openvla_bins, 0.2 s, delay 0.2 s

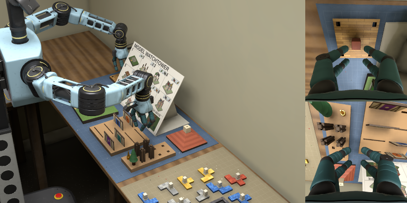R -42 98 2026, -1 84 55, -62 -43 66, 22, tips 19 -19 131, 19 19 131, -19 19 131, -19 -19 131. L -162 -168 2534, 0 84 54, 52 46 -72, 34, tips 19 25 131, 19 -25 131, -19 -25 131, -19 25 131. Base. Camera 1305, 0 -84 -54

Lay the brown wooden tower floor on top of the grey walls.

131 135 128 128 128 128 50 128 128 128 128 128 128 128 128 128 128 128 128 128 128 128 128 128 128 78 128 128 128 128 128 128 128 128 128 128 128 128 128 128 128
